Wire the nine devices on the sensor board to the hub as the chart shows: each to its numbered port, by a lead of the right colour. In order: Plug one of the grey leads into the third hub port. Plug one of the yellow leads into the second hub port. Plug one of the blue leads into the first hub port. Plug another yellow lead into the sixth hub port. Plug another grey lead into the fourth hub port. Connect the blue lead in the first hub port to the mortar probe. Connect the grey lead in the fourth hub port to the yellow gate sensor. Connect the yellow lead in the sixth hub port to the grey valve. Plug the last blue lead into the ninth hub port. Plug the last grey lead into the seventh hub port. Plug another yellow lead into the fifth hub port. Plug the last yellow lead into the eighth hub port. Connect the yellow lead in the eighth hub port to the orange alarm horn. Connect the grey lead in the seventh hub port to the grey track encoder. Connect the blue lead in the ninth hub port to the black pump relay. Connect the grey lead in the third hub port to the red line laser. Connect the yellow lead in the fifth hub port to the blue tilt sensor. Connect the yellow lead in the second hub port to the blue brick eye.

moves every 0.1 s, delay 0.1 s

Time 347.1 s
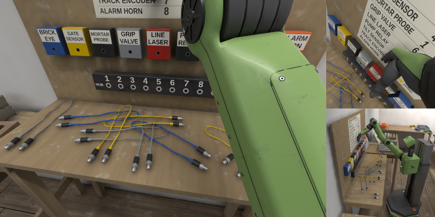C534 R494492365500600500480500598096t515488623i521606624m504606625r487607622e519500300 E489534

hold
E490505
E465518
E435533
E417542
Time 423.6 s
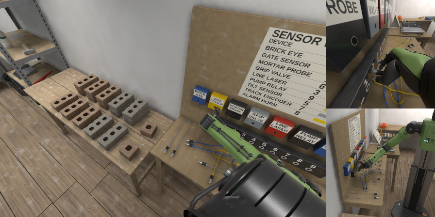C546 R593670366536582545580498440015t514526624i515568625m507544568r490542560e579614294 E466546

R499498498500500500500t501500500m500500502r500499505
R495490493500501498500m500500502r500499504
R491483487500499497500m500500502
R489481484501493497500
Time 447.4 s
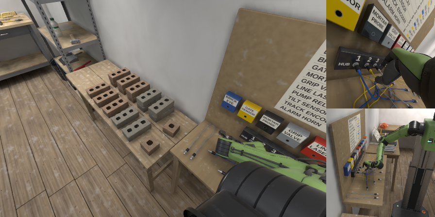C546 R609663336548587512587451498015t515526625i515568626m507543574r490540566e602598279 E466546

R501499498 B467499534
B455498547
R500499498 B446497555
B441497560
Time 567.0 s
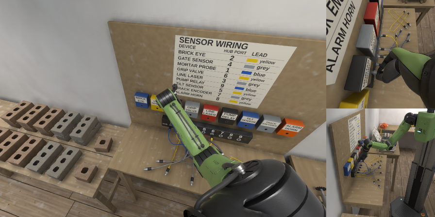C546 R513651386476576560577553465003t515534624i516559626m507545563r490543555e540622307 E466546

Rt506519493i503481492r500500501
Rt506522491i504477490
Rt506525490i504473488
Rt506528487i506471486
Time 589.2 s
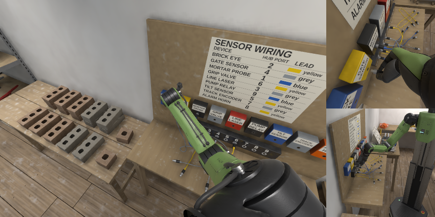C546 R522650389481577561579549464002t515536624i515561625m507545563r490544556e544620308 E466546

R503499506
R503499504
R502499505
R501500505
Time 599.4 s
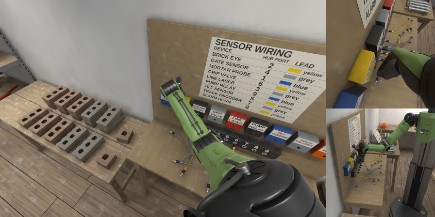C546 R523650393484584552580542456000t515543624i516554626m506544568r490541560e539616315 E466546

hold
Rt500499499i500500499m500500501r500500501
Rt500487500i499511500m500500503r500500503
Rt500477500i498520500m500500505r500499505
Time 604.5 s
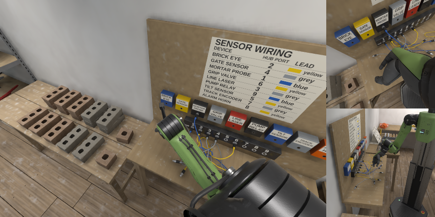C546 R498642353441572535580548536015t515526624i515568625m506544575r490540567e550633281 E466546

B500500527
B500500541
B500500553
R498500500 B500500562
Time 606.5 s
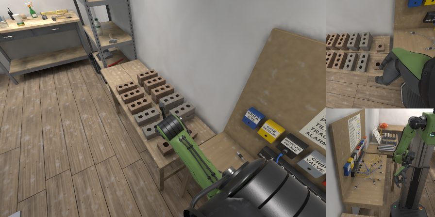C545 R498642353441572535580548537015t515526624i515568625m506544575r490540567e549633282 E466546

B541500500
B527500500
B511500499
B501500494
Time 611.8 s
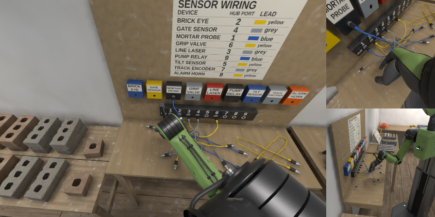C546 R498642353441573535580548536015t515526624i515568625m506544575r490540567e550633281 E466546

R491504509504492499500
R487505514506489499500
R484506517508486499500
R483508518509485498500
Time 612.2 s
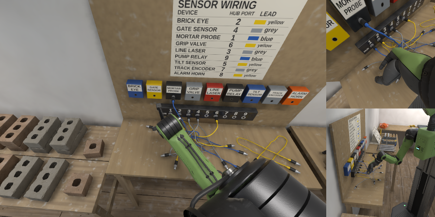C546 R493643358437571532575544550015t515526624i515568625m506544575r490540567e549633281 E466546

R483509518509485498500
R484511517510485497500
R487514516511485497500
R491520514512485497500
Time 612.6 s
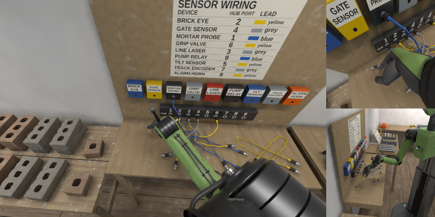C546 R486648365433569527562533571015t515526624i515568625m506544575r490540567e547633281 E466546

R496526511512486496500
R501532507512487496500
R505536506511488496500
R508535508509490496500
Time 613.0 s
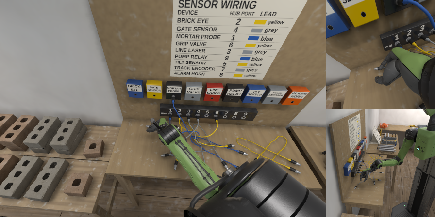C546 R484660369432569524547516587015t515526624i515568625m506544575r490540567e550633278 E466546

R509529510508493496500
R510522509506495496500
R510516507504497497500
R507509504502498498500
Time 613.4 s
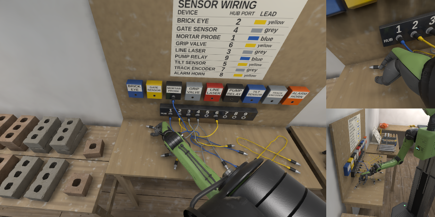C546 R488672373434570525538503592015t515526624i515568625m506544575r490540567e553633277 E466546

R503503501
hold
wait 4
R500500501500500500500
hold
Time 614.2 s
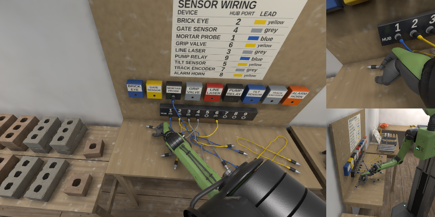C546 R489673374434571525538502593015t515526624i515568625m506544575r490540567e553633277 E466546

hold
hold
R499502510500501500500
R498505520501501500500
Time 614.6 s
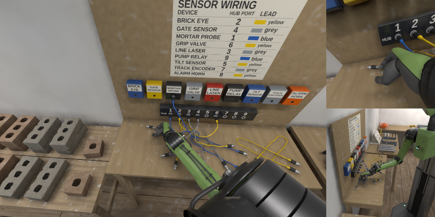C546 R489673374434571525538502593015t515526624i515568625m506544575r490540567e553633277 E466546

R496507524501501499500
R494508523
R491508518
R489509511
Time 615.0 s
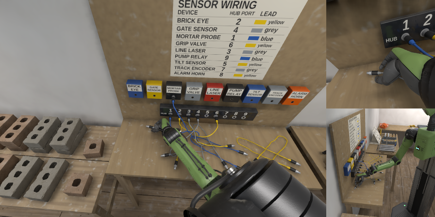C546 R487676384435571527539501592015t515526624i515568625m506544575r490540567e547632284 E466546

R490507507500499500500
R492506504
R495503502
hold
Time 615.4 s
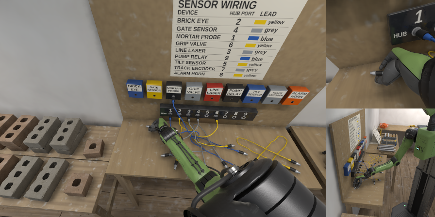C546 R483679387435571526538501593015t516526624i515568625m506544575r490540567e541632288 E466546

hold
Rt499500500
hold
hold
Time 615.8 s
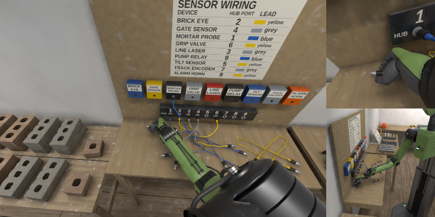C546 R482679387435571526538501593015t515526624i515568625m506544575r490540567e540632288 E466546

hold
hold
hold
Ri499501500
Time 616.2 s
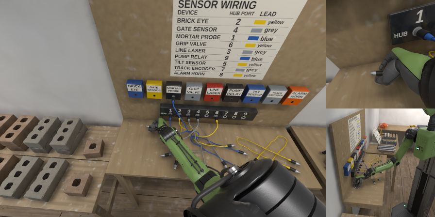C546 R482679387435571526538501593015t515526624i515568625m506544575r490540567e540632288 E466546

hold
hold
Rt498500500
hold
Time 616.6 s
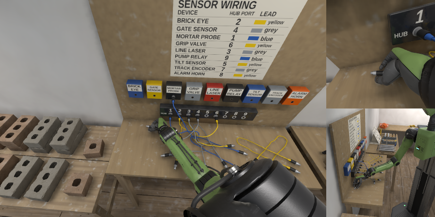C546 R482679387435571526538501593015t515526624i515568625m506544575r490540567e540632288 E466546

hold
Rt499504500i500497500
Rt500505500i500496500
Ri500495500
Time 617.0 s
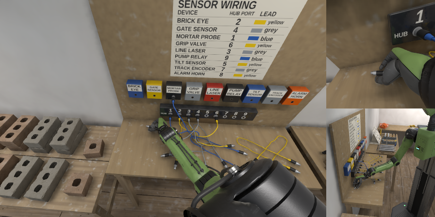C546 R482679387435571526538501593013t515527625i515567625m506544574r490540567e540632288 E466546

Rt499505500i500495500
Rt499504500i500495500
Rt500504500i501494500
Rt500505500i501494500
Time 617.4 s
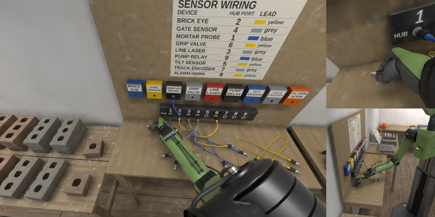C546 R482679387435571526538501593006t516532625i515562626m506544574r490540567e540632288 E466546

Rt499502499i500498499
Rt500512496i501489496m500500498r500500498
Rt501522491i503479491m500500497r500500497
R500501499t502529488i505473488
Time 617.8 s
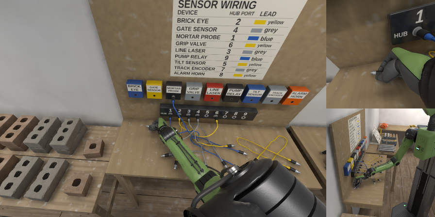C546 R482679387435571526538501593003t516534624i516560625m506544574r490540566e540632288 E466546

R500497496t502527488i505473487m500500497r500500497
R500492493499500500500m500500497r500500497
R499488491t502523490i504476489m500500497
R499486490t502515495i502484494m500500497r500500497
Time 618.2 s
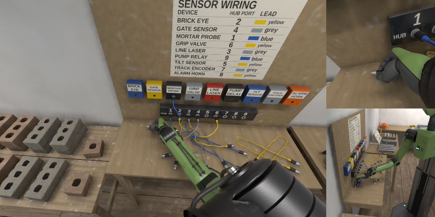C546 R483676384435571525538502593001t515535624i517559625m506544569r490540561e542632286 E466546

R499487490t501511497i501487496m500500497
R498489492m500500497r500501497
R499495495m500500497r500501497
R499499498500500500500t502513496m500500497
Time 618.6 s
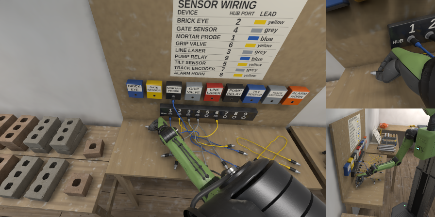C546 R482672381434571525538502593003t515534624i516559626m506544566r490541558e544633283 E466546

R499500499
Rm500501498r500501499
hold
R499498500500500501500t502515495i502486495r500502499
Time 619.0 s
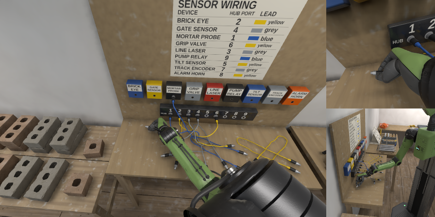C546 R482672381434571525538502593003t516534624i516559626m506545563r490542556e544633283 E466546

R494492499498502503500t502517494i502484494
R489485497495504504500
R487475496492507506500
R488467495490510507500
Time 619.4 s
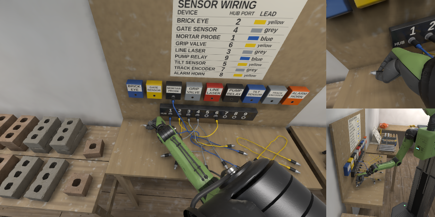C546 R479667380432569524541509591003t516534624i516559626m506545563r490543556e543633283 E466546

R492463491489511507500
R494462487489512507500t503520493i504480492
R495462483488512507500t503523491i504477490
R495463481489512507500t503527489i504474488
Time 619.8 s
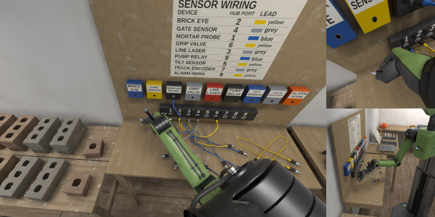C546 R476651376429566526554528579003t516534624i517559626m506545563r490543556e539633285 E466546

R495466480490511507500t504530487i503470485
R495471481491509506500t506532485i502467482
R495476484492507505500t508534483i505466481
R495481487494506505500i507467482
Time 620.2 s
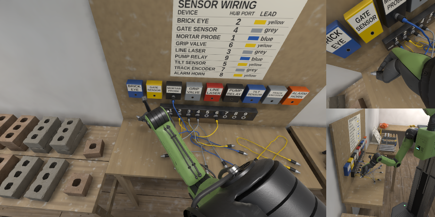C546 R474636367427562528563545564002t515535624i516559625m506545563r490543556e533632287 E466546

R496489492t507531485i506470484
Rt504523490i504477489m500500499r500500499
Rt502515495i503485494
Ri502484494
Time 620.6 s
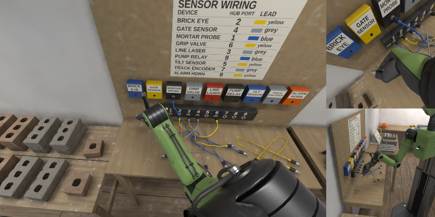C546 R473633365426561528563549560002t518535624i518559626m506545562r490543555e532632287 E466546

hold
Rr500500501
hold
B500500492
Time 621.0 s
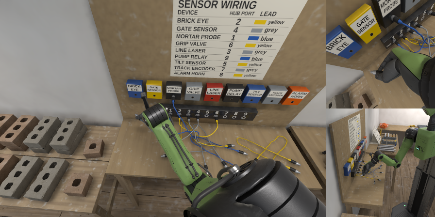C546 R473633365426561528563549561003t517534624i516559625m506545562r490543555e531632287 E466546

B500500476
R501500500 B500500460
B500500452
B500500454
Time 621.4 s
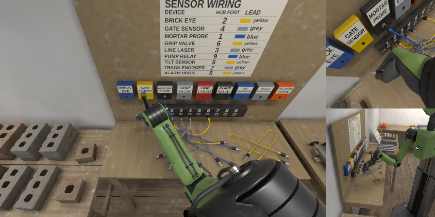C546 R474633365426561528563549561003t517534624i516559625m506545562r490543556e530632287 E466546

B500500468
hold
R498500500
hold
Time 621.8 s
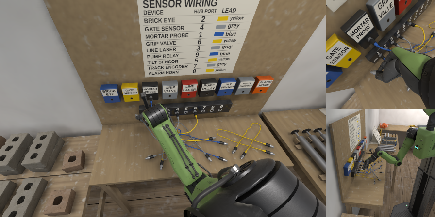C546 R473633365426561528563549561003t517534624i516559625m506545562r490543556e531632287 E466546

hold
hold
hold
hold
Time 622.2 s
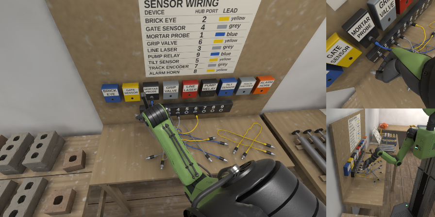C546 R473633365426561528563549561003t517534624i516559625m506545562r490543556e531632287 E466546

Rt500516495m500500501
hold
hold
hold
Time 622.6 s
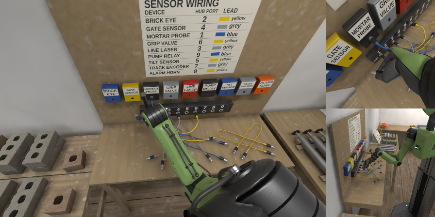C546 R473633365426561528563549561003t517535624i516559625m506545562r490543556e531632287 E466546

hold
hold
hold
hold
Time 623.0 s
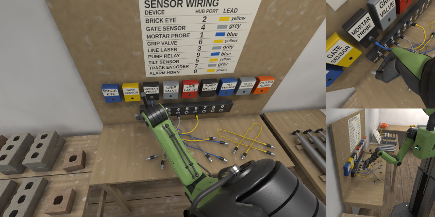C546 R473633365426561528563549561003t517535624i516559625m506545563r490543556e531632287 E466546

hold
hold
hold
hold
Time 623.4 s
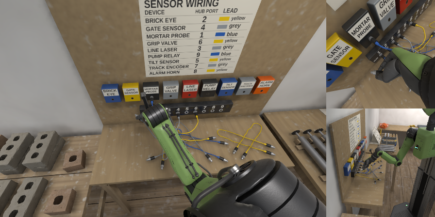C546 R473633365426561528563549561003t517535624i516559625m506545563r490543556e531632287 E466546

hold
hold
hold
hold
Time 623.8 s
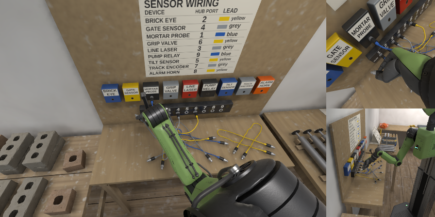C546 R473633365426561528563549561003t517535624i516559625m506545563r490543556e531632287 E466546

hold
hold
hold
R499497501499503502500
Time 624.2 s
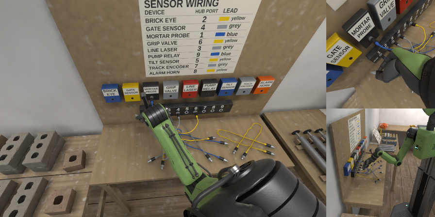C546 R473633365426561528563549561003t517535624i516559625m506545563r490543556e531632287 E466546

R497495501497506505500
R496492502496509507500
R495491503495511508500
R495490504494513509500
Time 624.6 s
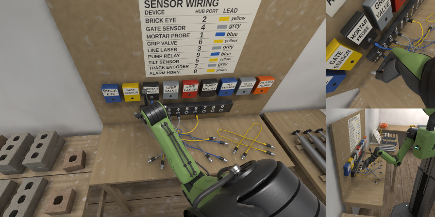C546 R472630366424556533565556552003t517535624i516559626m506545563r490543556e529632288 E466546

R494490504494513510500
R494491503494513510500
R494492503493513509500
R494492504493513509500
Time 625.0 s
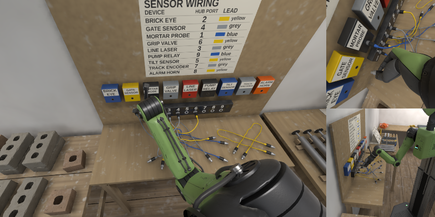C546 R469625368425548544563571530003t517535624i516559626m506545563r490543556e523630292 E466546

R493492503493514509500
R493492503493514509500
R494493502493513509500
R495493501494513508500
